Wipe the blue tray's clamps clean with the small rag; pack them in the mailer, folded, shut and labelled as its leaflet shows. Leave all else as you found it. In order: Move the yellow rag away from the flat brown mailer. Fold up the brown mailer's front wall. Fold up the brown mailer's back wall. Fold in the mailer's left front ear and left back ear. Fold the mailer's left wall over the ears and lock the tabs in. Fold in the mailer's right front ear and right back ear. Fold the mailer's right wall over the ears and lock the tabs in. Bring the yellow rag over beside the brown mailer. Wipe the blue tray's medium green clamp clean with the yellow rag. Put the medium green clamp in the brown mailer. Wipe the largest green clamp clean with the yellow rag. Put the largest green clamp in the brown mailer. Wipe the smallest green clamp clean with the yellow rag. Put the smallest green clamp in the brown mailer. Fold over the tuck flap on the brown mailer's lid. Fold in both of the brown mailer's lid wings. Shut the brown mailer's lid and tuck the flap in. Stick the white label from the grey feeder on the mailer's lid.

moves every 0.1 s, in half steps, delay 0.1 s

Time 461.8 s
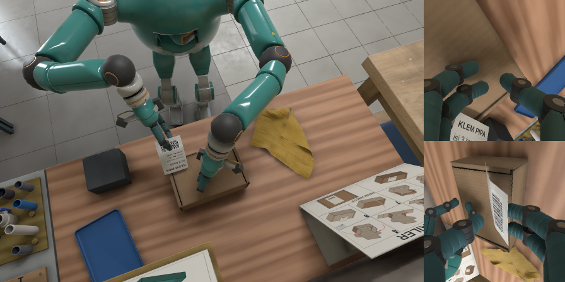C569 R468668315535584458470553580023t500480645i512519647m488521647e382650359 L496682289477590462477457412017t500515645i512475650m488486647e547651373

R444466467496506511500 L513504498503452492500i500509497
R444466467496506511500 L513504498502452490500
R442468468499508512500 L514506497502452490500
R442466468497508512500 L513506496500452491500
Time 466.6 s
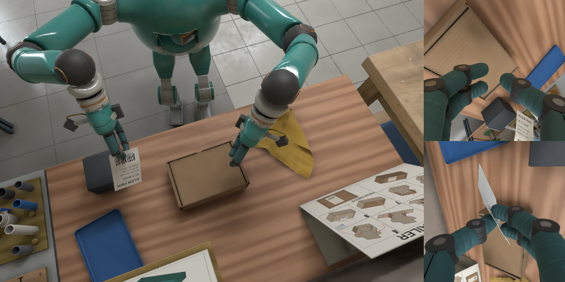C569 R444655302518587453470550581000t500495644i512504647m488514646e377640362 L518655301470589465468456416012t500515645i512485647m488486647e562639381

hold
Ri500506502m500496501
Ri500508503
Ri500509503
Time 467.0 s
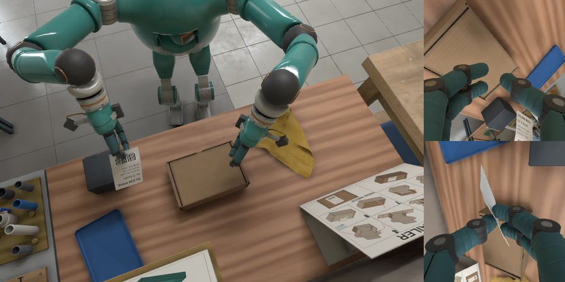C569 R444654302518587453470550581000t500496644i512508648m488513647e377640362 L518655301471589465468456416012t500515645i512485647m488486647e562639381

Rm500496500
Ri500499499m500496500
Ri500493497m500495500
hold
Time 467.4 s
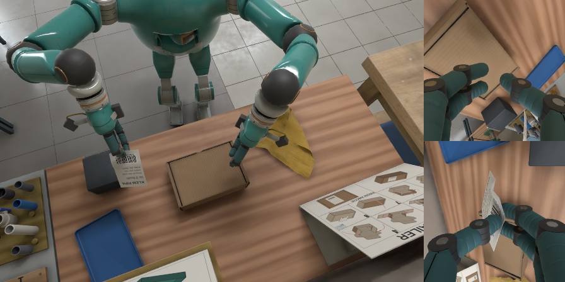C569 R444655302518587453470550581000t500499643i512514650m488511648e377640362 L518655301471589465468456416012t500515645i512485647m488486647e562639381

hold
Rm500498498
hold
hold
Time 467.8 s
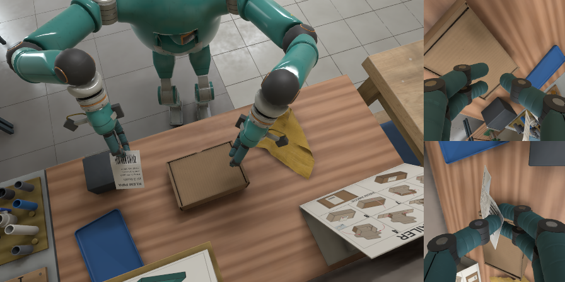C569 R444655302518587453470550581000t500499643i512512649m488510648e377640362 L518655301471589465468456416012t500515645i512485647m488486647e562639381

Rm500496498
R503502501m500494497
R521504501500496500500m500491497 L496504497499504498500
R545510500500494500500 L496510495498508496500
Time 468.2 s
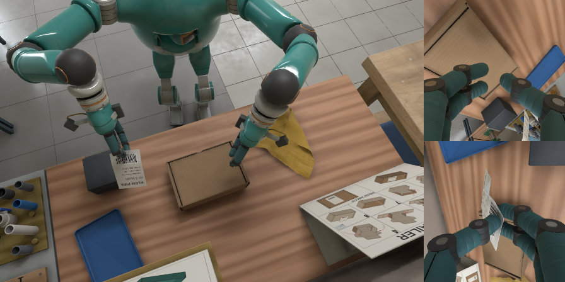C569 R446655302518587453469550581000t500499643i512512649m488510647e378640362 L517655301471589465467456416012t500515645i512485647m488486647e562639381

R569514500499490498500 L493516495498512496500
R589518501499486498500 L492518493496514495500
R598518501497484499500 L489518492496516495500
R601520502496484497500 L488518493496516495500
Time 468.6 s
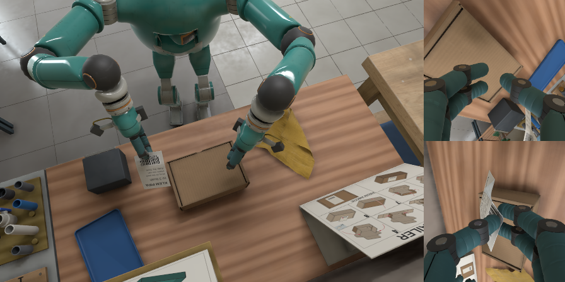C569 R461658302523586455463551578000t500498643i512512649m488508647e386641359 L516658300470589466459456420012t500515645i512485647m488486647e561640380

R601520502498486496500 L488518493495516494500
R598520501498486496500 L488518493495516494500
R588522502499486498500 L487522491497516495500
R570526502499488498500 L481528489498512496500
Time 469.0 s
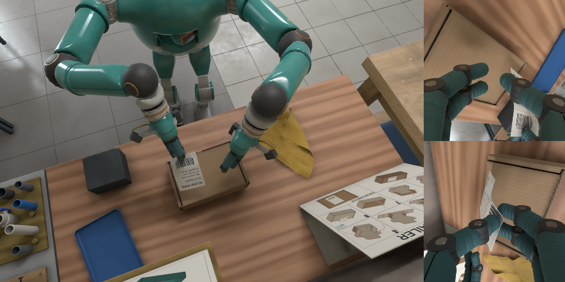C569 R483663303529585457455552573000t500498643i512512649m488508647e402642356 L513662298470589467447455428012t500515645i512485647m488486647e559642379

R539528499 L476530487497506499500
R513532498 L475532485
R500534500 L473532486
R498532501 L475532485
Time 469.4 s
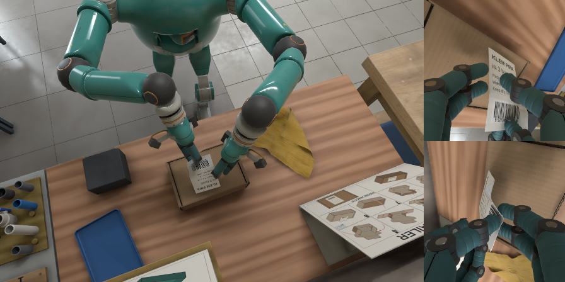C569 R491669303532585458453553571000t500498643i512512649m488508647e409645355 L508669295470589467444455431012t500515645i512485647m488486647e556645377

R498528501 L475532485
R499528503 L473532486
R498526505504500503500 L473532486
R499526507508500503500m500500499 L473530486500500500500m500503499
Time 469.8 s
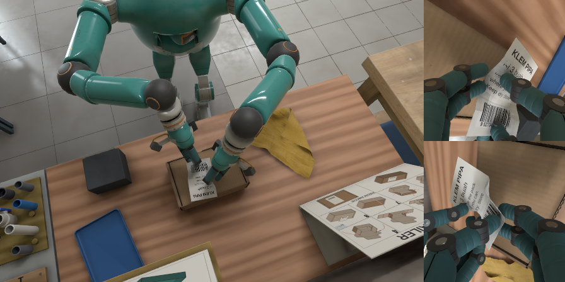C569 R490675303531585458453553571000t500498643i512512649m488508647e407649354 L503677292470589467444455430014t500515645i512485647m488483648e552648375

R500526509507498501500 L474528488m500505498
R499526512505498502500i500493498m500501499 L477526489m500506498
R497526508505500502500 L485518492m500506498
R498528505505500502500m500495498 L494508496m500506498
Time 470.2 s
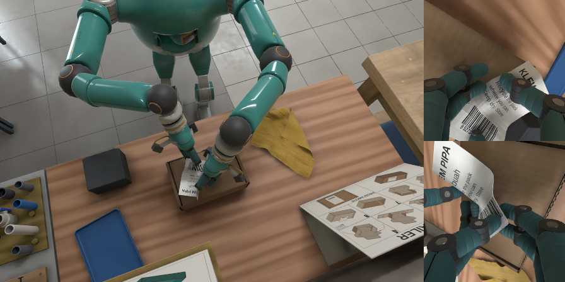C569 R490681305530587462452548573000t500499642i512513649m488511648e407651354 L497683289470589467444455430012t500514645i512485647m488485647e548651373

R498526505m500492497 L499502498t500501501m500501500
R500520504503500501500 Lm500499501
R498512501503500501500m500496499 Lm500498501
Rm500494498
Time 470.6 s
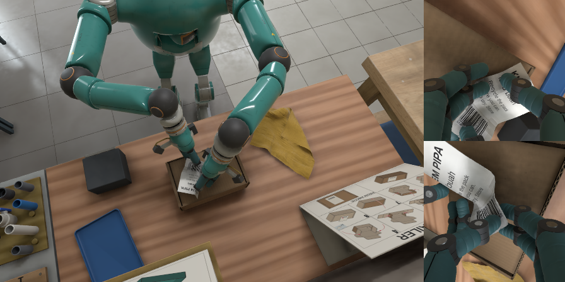C569 R489686306529589464452546574000t500498643i512512649m488511647e406654354 L497683289470589467444455430012t500515646i512485647m488487646e547652373

Rm500492497 Lm500498500
Rm500491496 Lm500499500
R500500500m500491496 L501496502
Rm500491496 L506482504
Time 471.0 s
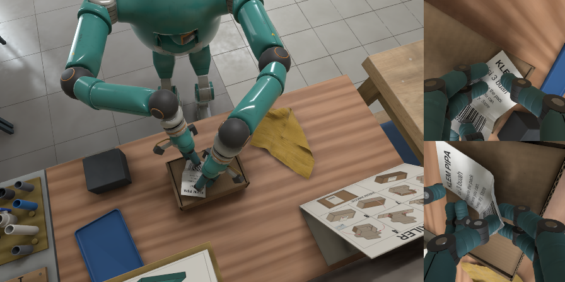C569 R489686306529589465451546575000t500498643i512511649m488510647e406654354 L497683289470589467444455430013t500516646i512485647m488486647e547652373

R500498500 L512464507
R500490500 L523450515
R500484500 L532444520
R501482502 L532450520
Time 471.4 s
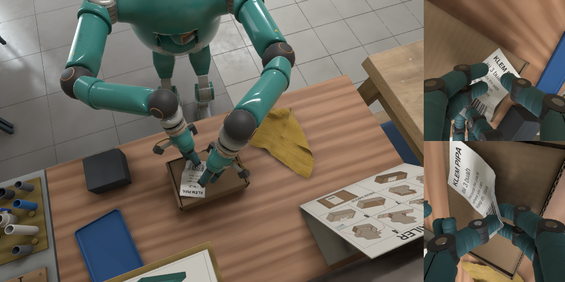C569 R489685306529589465451546574000t500498643i512512649m488509647e406654354 L501674291470589467444455430013t500516646i512485647m488486647e549648374

R500486500 L526464516
R500492500 L513480509
hold
hold
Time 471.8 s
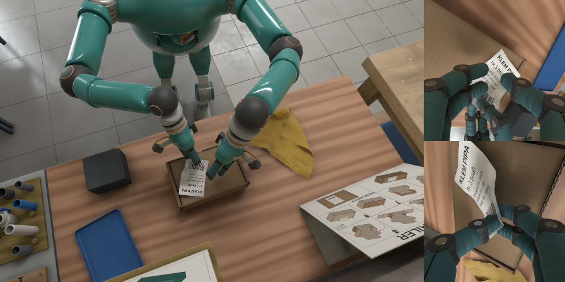C569 R489682306529589464451546574000t500498643i512512649m488509647e407652354 L505668294470589467444455431013t500516646i512485647m488486647e553645376

hold
R500490500 L505500511499498498500
R500480500 L508500521
R500476500499498498500 L511502523
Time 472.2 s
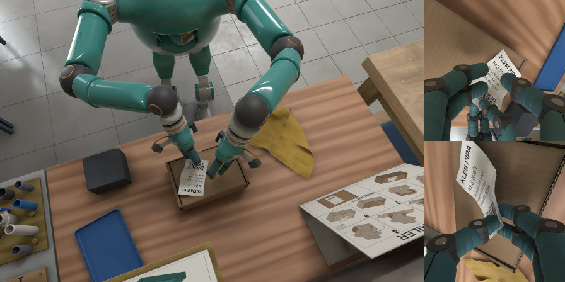C569 R489681306529589464451546574000t500498643i512512649m488509647e407652354 L506668296471589466444455430013t500516646i512485647m488486647e554645376

R500480500501492497500 L508502521
R497488499503484492500 L506502513
R498498501505476487500
R498504501506472486500
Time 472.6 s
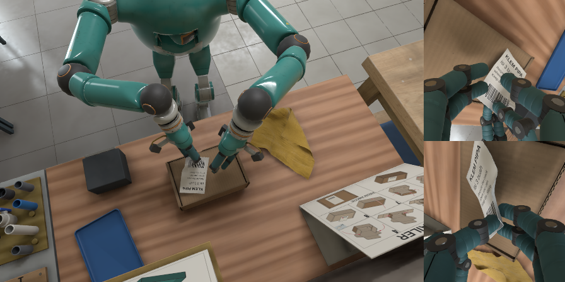C569 R489678306536588468447547571000t500498643i512512649m488509647e406651354 L508668299471589466444455430013t500516646i512485647m488486647e559646378

R497504499506472486500
R498504501504472485500
R498506501504472485500
R498510501504478489500
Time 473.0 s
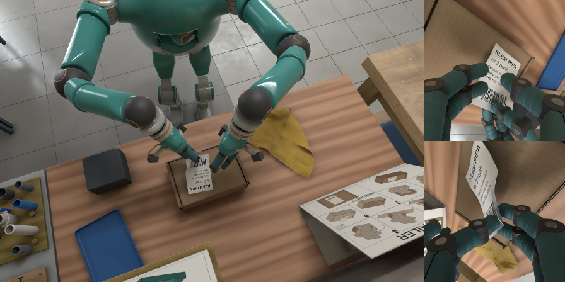C569 R489678307551584481438551560000t500498643i512512649m488509647e401656354 L508668299471589466444455430013t500516646i512485647m488486647e559646378

R500512500503484492500
R500508500502490495500
hold
hold
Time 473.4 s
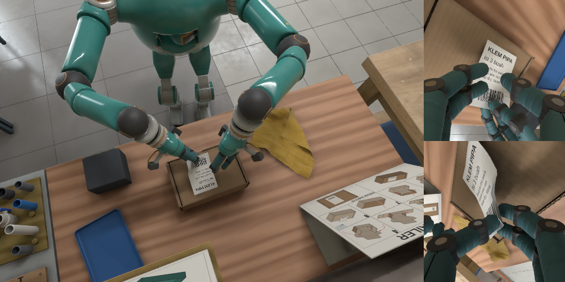C569 R489680307557581489435553554000t500498643i512512649m488509647e400659354 L508668299471589466444455430013t500516646i512485647m488486647e559646378

hold
R503504496 L493504495501500502500
R504508494 L486508489501502502500
R503510496 L485510487
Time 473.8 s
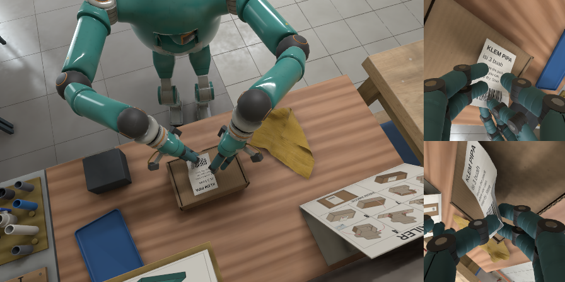C569 R490681306557581489435553554000t500498643i512512649m488509647e400660354 L506669299470589467444455430013t500516646i512485647m488486647e559646378

R502512499 L487510486
R500512500 L486512485
R500512500 L484514486
R500512500 L484514486
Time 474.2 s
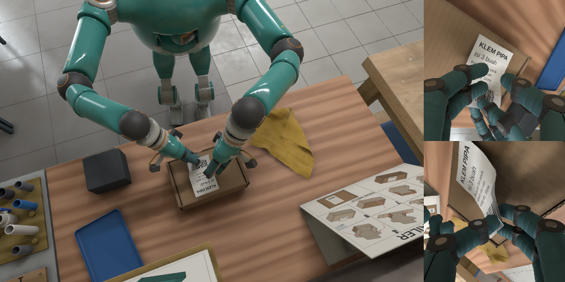C569 R490683306557581489435553554000t500498643i512512649m488509647e400661354 L503671296470589467444455430013t500516646i512485647m488486647e555646376

R500512500 L484514486
R500510500 L484514486
R498510501 L484516486
R498508501 L484524486
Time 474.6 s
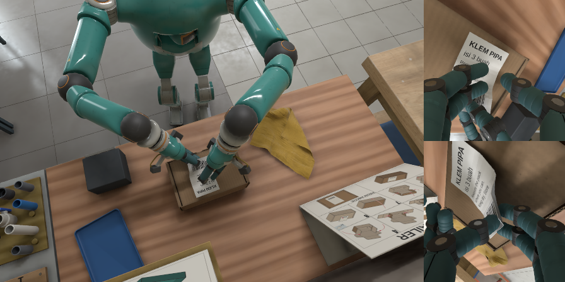C569 R490685306557581488435553554000t500498643i512512649m488509647e400662354 L500674292470589467444455430013t500516646i512485647m488486647e550647374

R500504500 L487530486
L488532490
L492528493
R500500500 L496516495
